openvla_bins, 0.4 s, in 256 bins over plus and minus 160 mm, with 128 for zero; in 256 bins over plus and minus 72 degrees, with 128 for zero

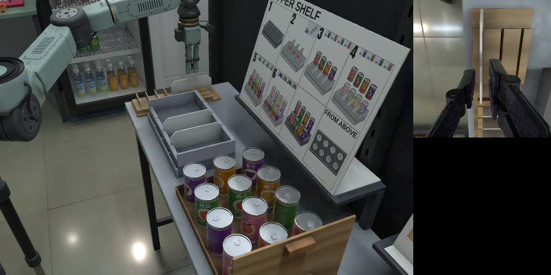R -55 -246 1271, 1 82 58, 37 53 -76, 16. Base. Camera 655, -1 -81 -59

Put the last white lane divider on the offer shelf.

128 132 133 128 128 128 34 128 128 128
